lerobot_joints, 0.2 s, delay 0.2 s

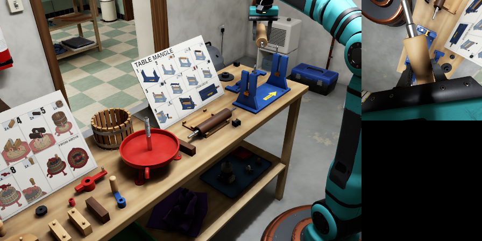R joints 25 0 85 0 96 29, 591 -247 306, -1 0 -100, 81 59 -1, 44. Base. Camera -119 894 765, 61 -57 -55, -70 -71 -4
{"j1.pos": 24.9, "j2.pos": -0.2, "j3.pos": 84.7, "j4.pos": -0.1, "j5.pos": 96.0, "j6.pos": 29.1, "grip.pos": 40, "forward.pos": 0.0, "left.pos": 0.0, "turn_left.pos": 0.0}

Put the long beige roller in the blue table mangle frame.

{"j1.pos": 27.3, "j2.pos": -0.6, "j3.pos": 91.1, "j4.pos": -0.1, "j5.pos": 89.7, "j6.pos": 58.5, "grip.pos": 31, "forward.pos": 0.0, "left.pos": 0.0, "turn_left.pos": 0.0}
